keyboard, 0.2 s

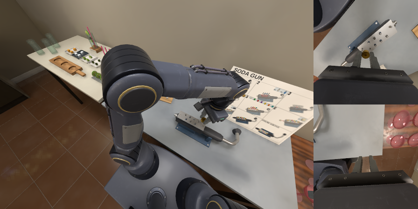R 512 438 -49, 0 100 0, 84 0 -54, 20. L 231 455 239, -1 100 0, -21 0 98, 24. Base. Head 33 54. Camera 620, 0 81 58, 100 0 0

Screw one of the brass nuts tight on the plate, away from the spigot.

L> d7 f13 s9 q1 x24
